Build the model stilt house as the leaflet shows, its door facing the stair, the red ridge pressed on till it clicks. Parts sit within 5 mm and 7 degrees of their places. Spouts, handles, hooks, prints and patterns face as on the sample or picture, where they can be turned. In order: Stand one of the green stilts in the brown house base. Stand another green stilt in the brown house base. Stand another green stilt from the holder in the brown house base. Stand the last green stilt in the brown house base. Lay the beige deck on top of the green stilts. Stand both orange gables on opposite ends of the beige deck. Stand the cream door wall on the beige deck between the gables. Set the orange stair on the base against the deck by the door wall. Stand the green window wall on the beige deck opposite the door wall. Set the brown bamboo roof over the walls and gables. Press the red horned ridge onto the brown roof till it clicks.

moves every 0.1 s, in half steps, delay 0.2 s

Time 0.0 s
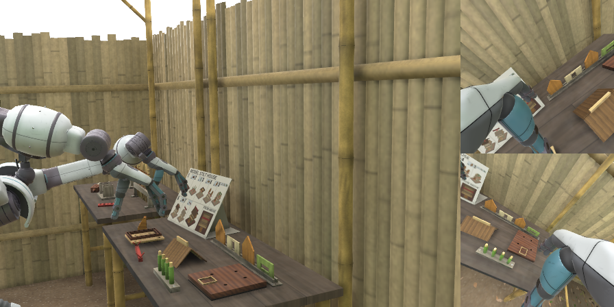C508 R422592616499600500594501533119t521486652i530630654m506630655e289512591 L427608755500600500405500468119t522514652i530370654m506370654e344584843

hold
R500496500e500492506 L500496500
R499488499e500474517 L500486500e506516494
R497476500e500456525 L497474500e508522489
R497464500e501442527 L497466500e506512486
R500454500e503436525 L499456499501500499500e504496484
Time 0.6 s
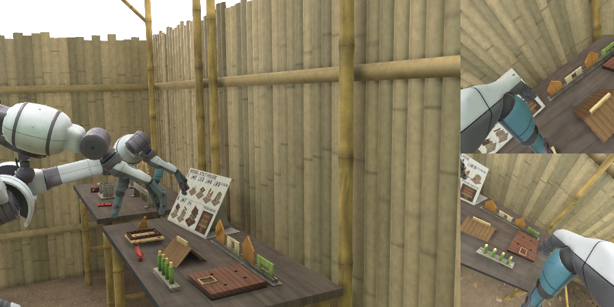C508 R422590616499600500594501533119t521486652i530630654m506630655e289507594 L427605755500600500405500468119t522514652i530370654m506370654e345587842

R499448499e501436524 L499448499e504490482
R499448499e499442518 L500448500e503488483
R500452500501500499500e497450508 L501452501e501482484
R501456501e499456501 L501456499e500478486
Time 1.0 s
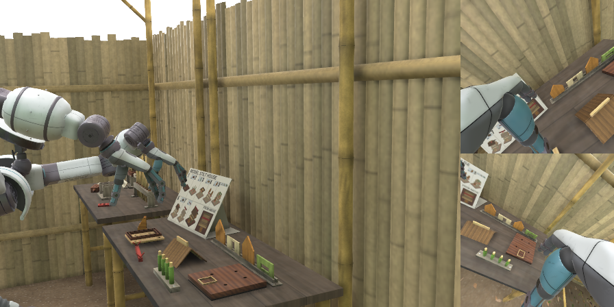C508 R421579615499600500594501533119t521486652i530630654m506630655e289494598 L427594755501600500405501468119t522514652i530370654m506370654e346585838

R500458500e500458500 L501458499e500476489
R500460500e500458500 L500460500e499476490
R500458500e500458500 L500460500e499476490
R500456500e500458500 L500458500e499474490
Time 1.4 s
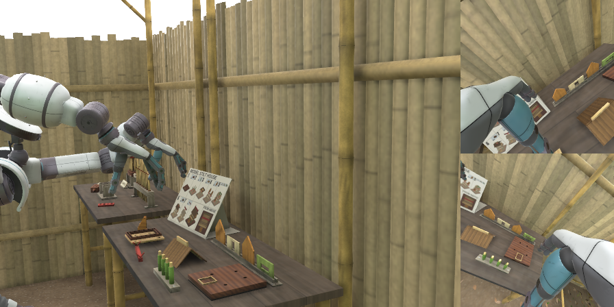C508 R421570616500600501594500533119t521486652i530630654m506630655e289485599 L427585755501600500405501468119t522514652i530370654m506370654e346580836

R500456500e500458500 L500456500e500474489
R501458499e500460500 L500458500e499474490
R501458499e500460500 L500458500e499474490
R500458500e500460500 L500458500e499474490
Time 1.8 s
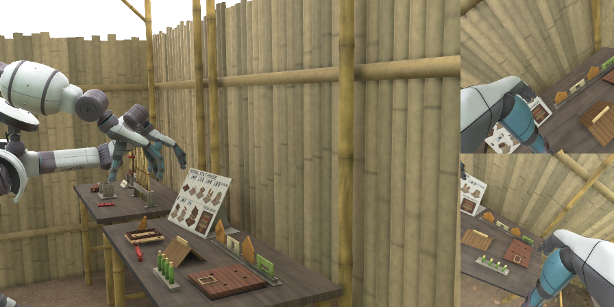C508 R421560616500600501594500533119t521486652i530630654m506630655e289476599 L427576755501600500405501468119t522514652i530370654m506370654e345574833

R499458501e497458500 L500458500e499474490
R499460501e500458500 L500460500e499474490
R500458500e500458500 L500458500e499474487
R501456499e500458500 L500456500e500474486
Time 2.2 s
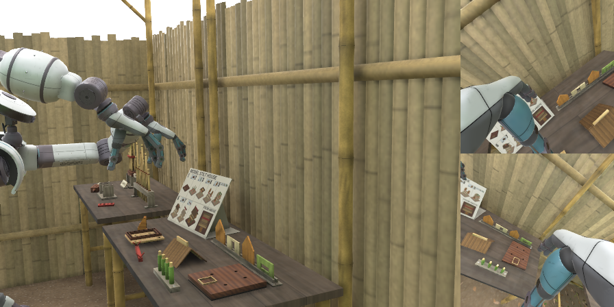C508 R421551616500600501594500533119t521486652i530630654m506630655e289467599 L427567755501600500405501468119t522514652i530370654m506370654e345569831

R501458499e501456501 L500460500e499476487
R501460501e501456501 L501462499e499478484
R501466501e503456500 L500468500e497484483
R501476501e506460497 L501478501e496492484
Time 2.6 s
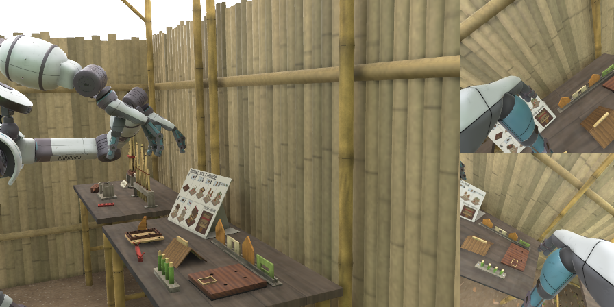C508 R422543616500600501594500533119t521486652i530630654m506630655e289458599 L427558755501600500405501468119t522514652i530370654m506370654e345563828

R503490500499500501500e507474499 Le499506484
R503500500 L503502500499500501500
L501506499
hold
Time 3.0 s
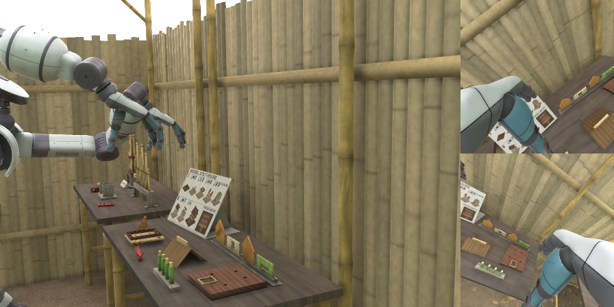C508 R422540616499600500594501533119t521486652i530630654m506630655e291452599 L427556755500600500405500468119t522514652i530370654m506370654e344564825

hold
hold
hold
B500498500
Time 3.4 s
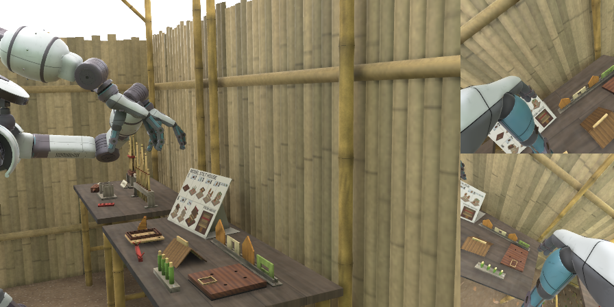C508 R422540616499600500594501533119t521486652i530630654m506630655e291452599 L427556755500600499405500468119t522514652i530370654m506370654e344564825

B501494499
B502490498
B502486497
B502483497
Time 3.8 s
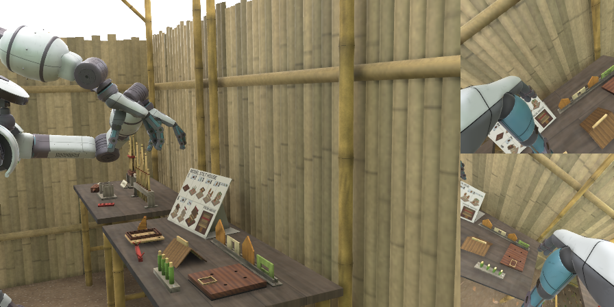C508 R422539614499600500595501533119t521486652i530630654m506630655e291452597 L428556753500600499405500468119t522514652i530370654m506370654e346564823

B503480497
B503477496
B504475495
B504472495
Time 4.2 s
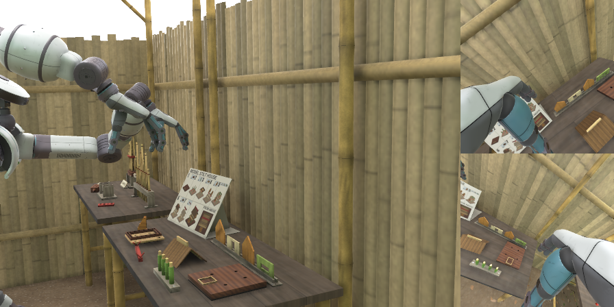C508 R425540604499600500595501532119t521486652i530630654m506630655e294452589 L432556744500600499405500469119t522514652i530370654m506370654e351564815

B504469495
B504467494
B505465493
B505463493
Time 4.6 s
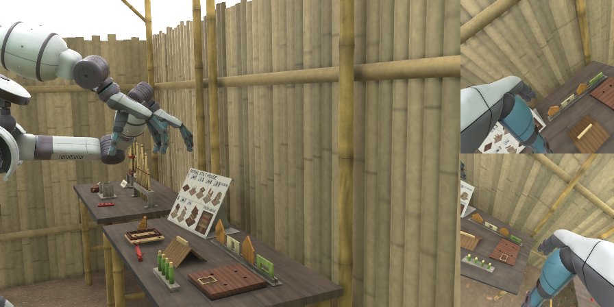C508 R429540590499600500595501530119t521486652i530630654m506630655e298452577 L439556729500600499404500470119t522514652i530370654m506370654e358564802

B506462494
B506461494
B506460493
R500500500 B505460492
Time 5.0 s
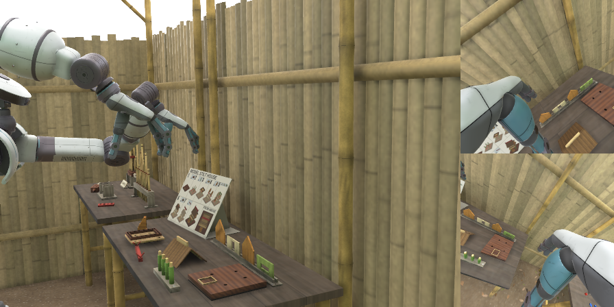C508 R434540572499600500596501528119t521486652i530630654m506630655e302452561 L446556711500600499404500472119t522514652i530370654m506370654e367564785

B505460492
B505460493
B506460493
B506461493
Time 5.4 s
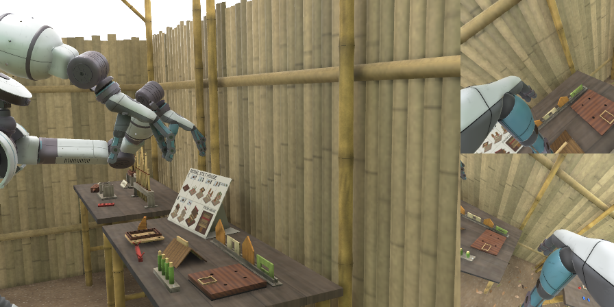C508 R439540552499600500597501526119t521486652i530630654m506630655e307452545 L454556691500600499403500474119t522514652i530370654m506370654e376564767

B505463493
B505464494
B505466494
B505468494
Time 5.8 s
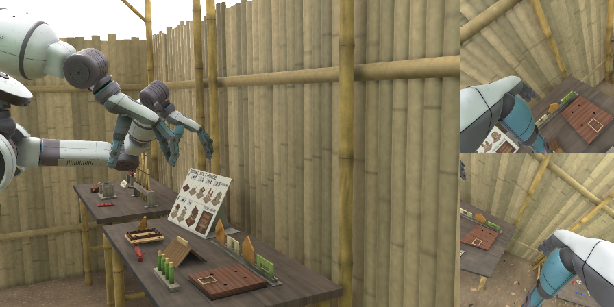C508 R443540534499600500597501524119t521486652i530630654m506630655e311452529 L461556672500600499403500476119t522514652i530370654m506370654e385564750

B504471495
B504473495
L500500503 B503475496
B503478496
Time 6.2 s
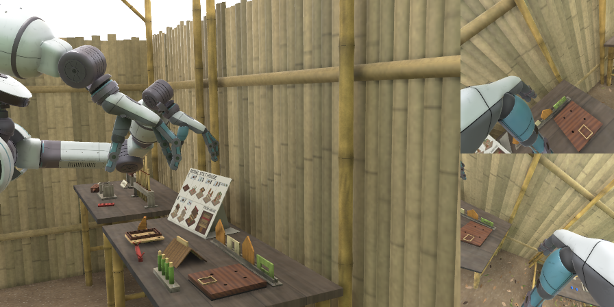C508 R446540519499600500597501523119t521486652i530630654m506630655e314452516 L466556657500600499402500478119t522514652i530370654m506370654e391564736

B502482497
B502485497
B502489498
B501492499
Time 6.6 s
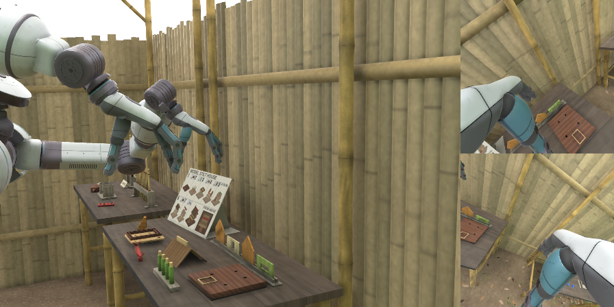C508 R448540510499600500598501522119t521486652i530630654m506630655e315452508 L469556647500600499402500479119t522514652i530370654m506370654e395564727

B501496499
hold
hold
hold
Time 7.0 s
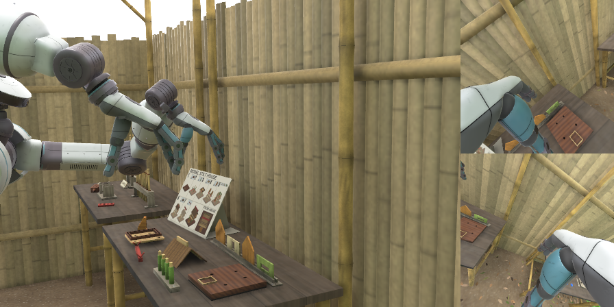C508 R448540507499600500598501521119t521486652i530630654m506630655e316452506 L470556645500600499402500479119t522514652i530370654m506370654e396564725

hold
hold
hold
Le499488507
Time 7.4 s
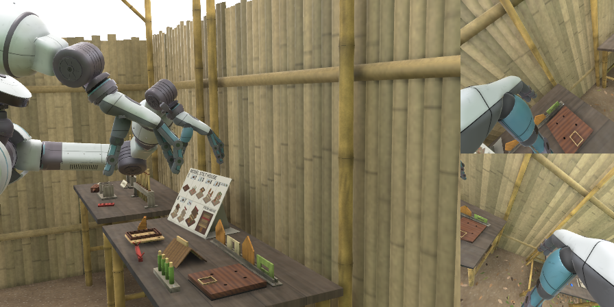C508 R448540508499600500598501521119t521486652i530630654m506630655e316452506 L470556645500600499402500479119t522514652i530370654m506370654e396564725

Le494464523
Le490442535
Le487434538
Le486432534
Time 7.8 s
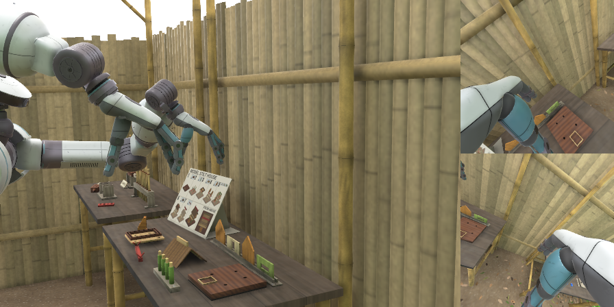C508 R448540508499600500598501521119t521486652i530630654m506630655e316453506 L470556645500600500402500479119t522514652i530370654m506370654e395557729

Le486432528
Le483430528
Le483428523
Le480430523
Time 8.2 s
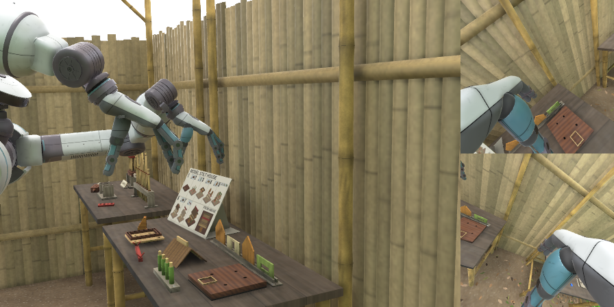C508 R448540508499600500598501521119t521486652i530630654m506630655e316453506 L470556645500600500402500479119t522514652i530370654m506370654e392543735

Le480430517
Le480428511
Le482436510
hold
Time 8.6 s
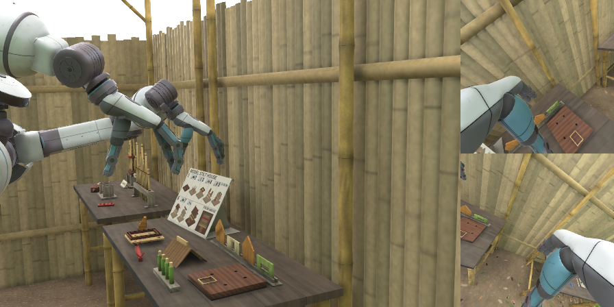C508 R448540508499600500598501521119t521486652i530630654m506630655e316452506 L470556645500600500402500479119t522514652i530370654m506370654e388528739

hold
hold
hold
hold
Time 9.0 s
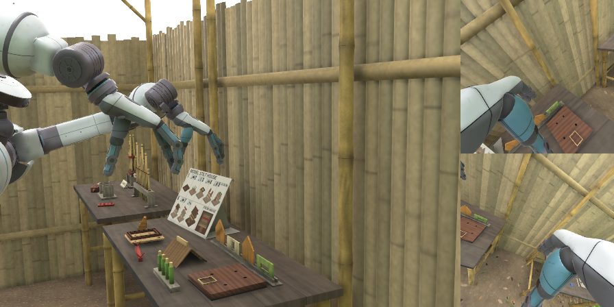C508 R448540508499600500598501521119t521486652i530630654m506630655e316453506 L470556645500600499402500479119t522514652i530370654m506370654e387524739

hold
Lt500505498i500494497m500497498
Lt496515493i500484491m500488493
Lt501524486i500477485m500481488
Lt500524482i500473480m500479485
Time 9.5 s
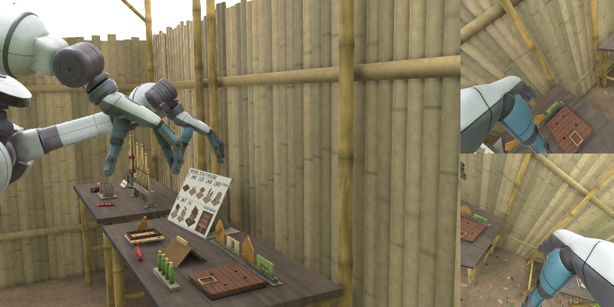C508 R448540508499600500598501521119t521486652i530630654m506630655e316453506 L470556645500600499402500479119t521519650i530365651m506366652e387524739

Lt501517485i500487487m500482484
Lt500508491i500493491
Lt500503496m500493494
hold
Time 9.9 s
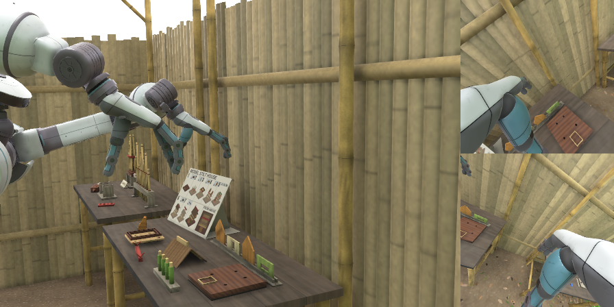C508 R448540508499600500598501521119t521486652i530630654m506630655e316453506 L470556645500600499402500479119t521544632i530343633m506343634e387524739

hold
hold
R501502499503500497500
R501504499506498494500e493508484
R503506497507498490500e490514479
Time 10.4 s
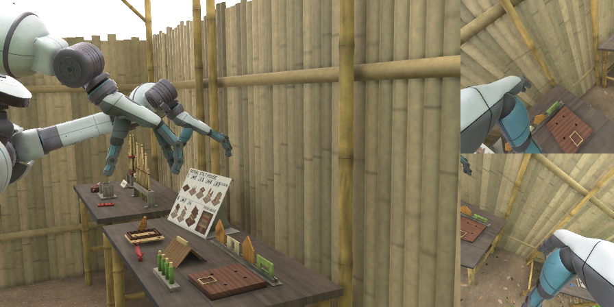C508 R448540508500600501598500521119t521486652i530630654m506630655e315453506 L470556645500600499402500479119t521544630i530341630m506339632e387524739

R504506496510496487500e486520472
R506508494511496486500
R507508493514498483500e479534459
R510512493516498479500e479538456
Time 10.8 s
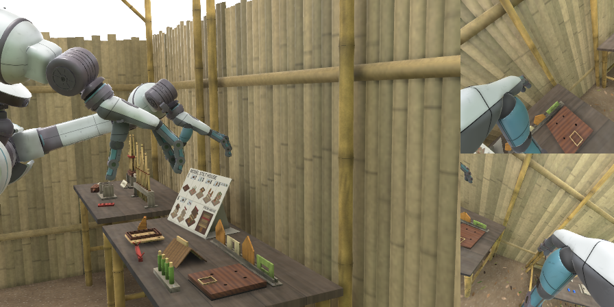C508 R450541507508599507597490523119t521486652i530630654m506630655e312457500 L470556645500600499402500479119t521544630i530341630m506339632e387524739

R511514492516500476500e477546449
R514514491516502476500e477554443
R516518490516502476500e479562442
R517522491517504475500e482568442
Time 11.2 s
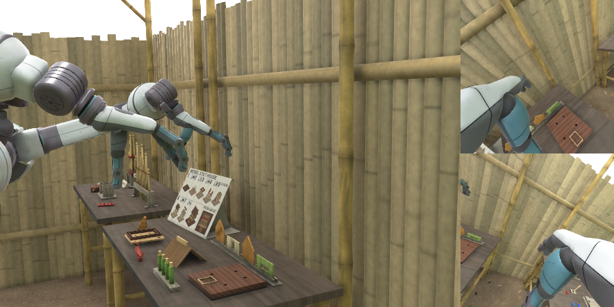C508 R453543506524595518594472521119t521486652i530630654m506630655e308466490 L470556645500600499402500479119t521544630i530341630m506339632e387523739

R518528490517508475500e483576441
R521534493517510477500e487582439
R523540494514512480500e494588441
R524546499514514483500e499592445
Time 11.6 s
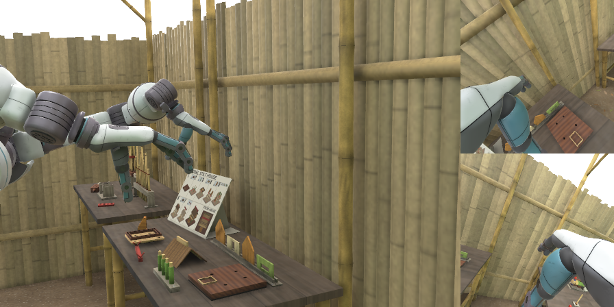C508 R457548505542586528588454512119t521486652i530630654m506630655e305482477 L470556645500600499402500479119t521544630i530341630m506339632e387524739

R524554507511514486500e506596449
R525562514508514492500e514598452
R524566524503512497500e521600456
R524566533500510500500e528598463
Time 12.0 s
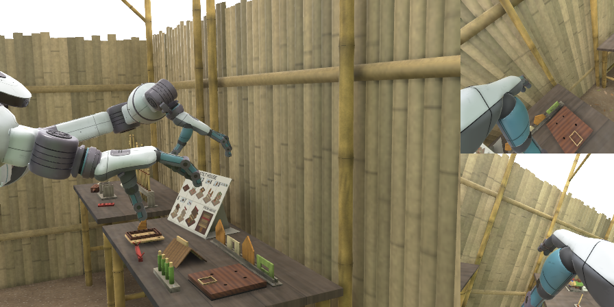C508 R463559505553579530584445499119t521486652i530630654m506630655e306502466 L470556645500600499402500479119t521544630i530341630m506339632e387524739

R521570544497506506500e535594470
R518570558494504508500e541592476
R514570571492500514500e549588482
R506570582489494517500e552580487
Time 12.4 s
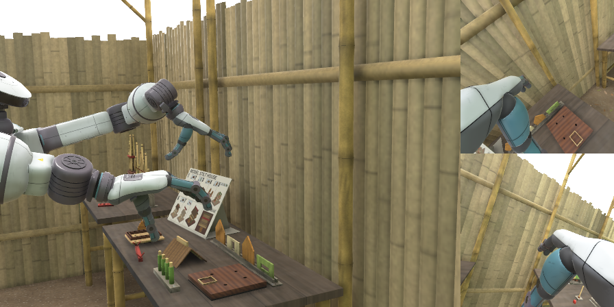C508 R467573514552581527585447495119t521486652i530630654m506630655e313522460 L470556645500600499402500479119t521544630i530341630m506339632e387524739

R499564592487488518500e559574494
R493560600486482520500e564570499
R486552605486478520500e568558506
R476548609484474521500e568552508
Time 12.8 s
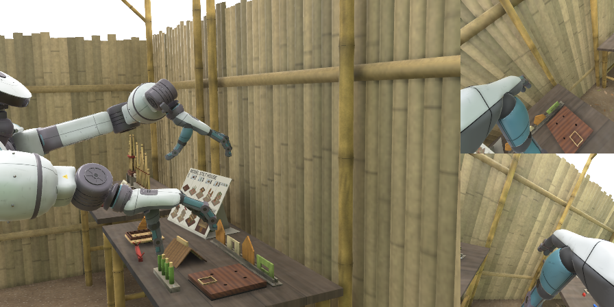C508 R467587532539589523591459506119t521486652i530630654m506630655e325538458 L470556645500600499402500479119t521544630i530341630m506339632e387523739

R469542608484470521500e568546511
R465530606484468518500
R461524599483466517500
R458520591483466514500
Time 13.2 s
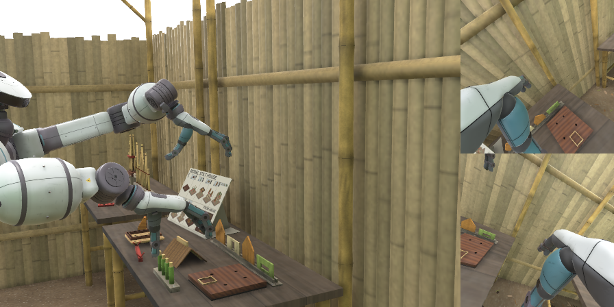C508 R460597555521596518592474529119t521486652i530630654m506630654e339548460 L470555645500600499402500479119t521544630i530341630m506339632e387523739

R456514583483466514500e558520518 Le501500501
R458512574484466513500e555514518
R459506564486468511500e550508518 Le501496501
R459508552487472510500e542506517
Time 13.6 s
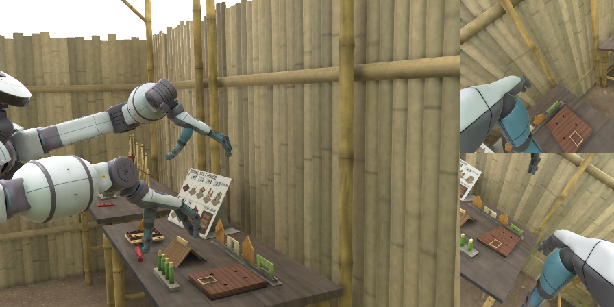C508 R451600572509599509583488554119t521486652i530630654m506630654e351552464 L470555645501600499402500479119t521544630i530341630m506339632e387523739

R465498544490474507500
R470500535493478507500
R476500527494484506500
R484500518496488504500
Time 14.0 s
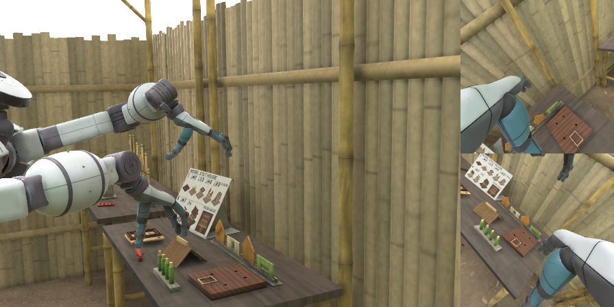C508 R442601582502600502572497570119t521486652i530630654m506630654e359554468 L470556645500600499402500479119t521544630i530341630m506339632e387523739

R490500510497492503500
R496500504
hold
hold
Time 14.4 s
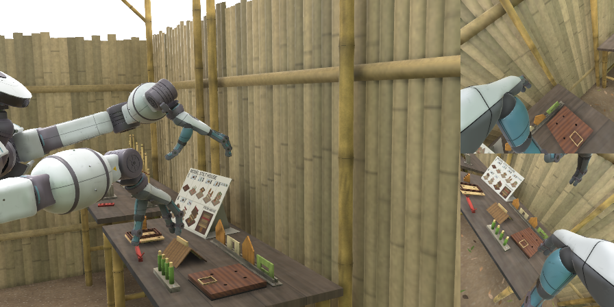C508 R440601584500600500567500574119t521486652i530630654m506630654e362554469 L470556645500600499402500479119t521544630i530341630m506339632e387523739

hold
hold
Ri501500500m501500500
Ri503500500m502500500
Ri503500500m503500500
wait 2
Ri501500500
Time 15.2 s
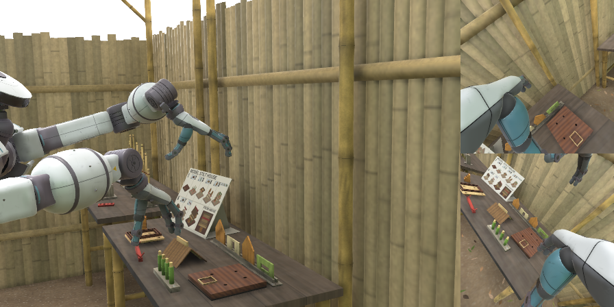C508 R440601584500600500567500574119t521486652i533629654m509630654e362554469 L470556645500600499402500479119t521544630i530341630m506339632e387523739

hold
R500500503t500501500i500496501m500499500
R500510517500498500500t500504501i500493501m500495500
R501522538501496499500t500507501i500490501m500492500
R503536565501494499500t500509501i500490500m500490500
R503542585501492499500t500511501i500490500m500490500e565524540
R503548596501492499500t500511500i500490500m500489500e572528547
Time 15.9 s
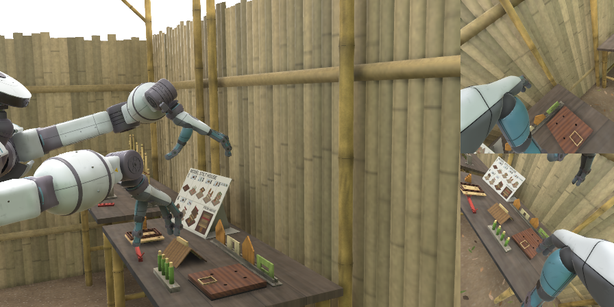C508 R440604589500600501566500575110t522492653i533620655m509624654e367557472 L470556645500600499402500479119t521544630i530341630m506339632e387523739

R503550599503492497500t500511500i500490500m500489500e572530552
R503552599503492497500t500511500i500489500m500489500
R503550596503492497500t500510500i500489500m500489500
R503552596503492497500t500510500i500489500m500489500
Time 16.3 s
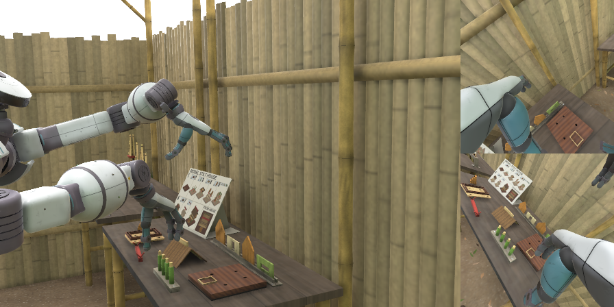C508 R441614609501600502562498579083t522506653i533607655m509610654e383563483 L470556645500600499402500479119t521544630i530341630m506339632e387523739

R502556595503492497500t500510500i500489500m500489500
R502558589501492499500t500510500i500489500m500489500
R501558578501492499500t500509500i500489500m500489500e542538559
R503550557t500509500i500494500m500489500e528528542
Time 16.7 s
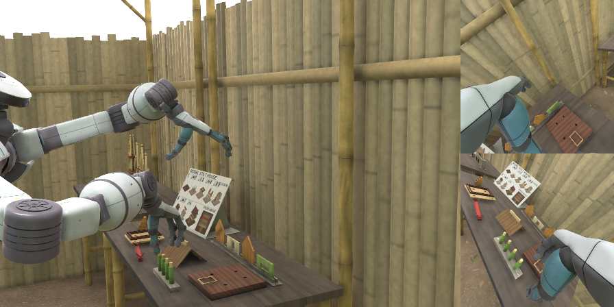C508 R441626630502600503557496582056t522518653i533593655m509597655e396573498 L470556645500600499402500479119t521544630i530341630m506339632e387523739

R501540535504498499500t500510500i500494500m500494500
R499524516t500510500m500495500
R500508503t500501499i500497499m500498499
Rt501510497i500493498m500492498
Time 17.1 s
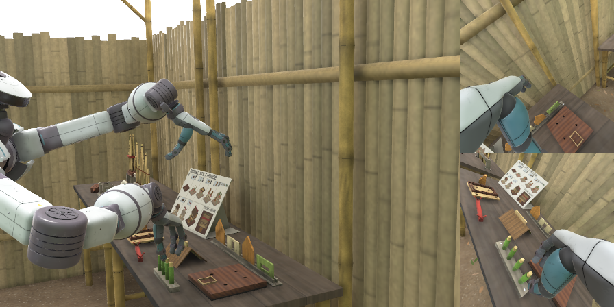C508 R442636641502600505554495584035t522529654i533584655m509585655e400578505 L470556646500600499402500479119t521544630i530341630m506339632e387523739

R500500500t500502500i500499500m500498500
Rt500507499i500498500m500498500
Rt501516496i499493498m500494498
R501516499t499498501i500502501m500501501
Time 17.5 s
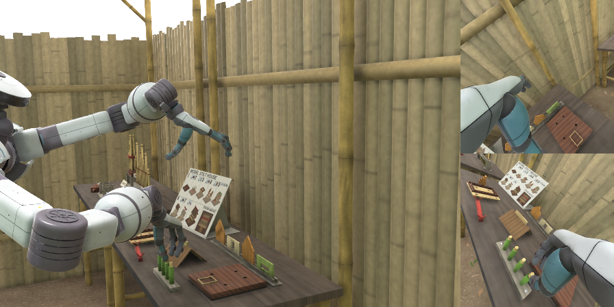C508 R442636641502600505554495584023t522536652i533579654m509580654e400579504 L470556645500600499402500479119t521544630i530341630m506339632e387523739

R501536496499498499500t499494502i501504501
R500550497
R500550500t500498501i500499500m500499500
R500542500t500504500i500495500m500495500
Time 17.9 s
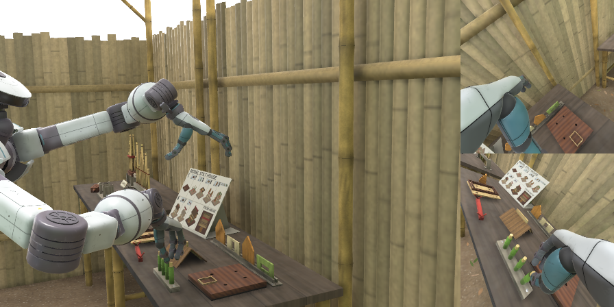C508 R442641640502600505553495584023t521537653i534580655m509581655e399581505 L470556645500600499402500479119t521544630i530341630m506339632e387523739

R500528500t500506500
R500514500t500506500i500495500m500495500
Rt500505500i500494500m500495500
Rt500505500m500495500
